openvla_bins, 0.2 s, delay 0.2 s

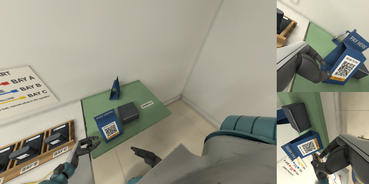R -19 271 435, -86 -49 -10, -31 37 88, 6, tips 15 32 124, 15 62 126, 6 43 74. L -223 262 494, 78 -17 60, 62 34 -71, 10, tips 15 -29 124, 15 -64 125, 6 -43 73. Base. Camera 592, 0 -73 -68

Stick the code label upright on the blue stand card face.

128 128 128 128 128 128 16 128 128 128 128 128 128 128 128 128 126 124 120 128 128 128 26 128 128 128 128 128 128 128 128 128 128 128 128
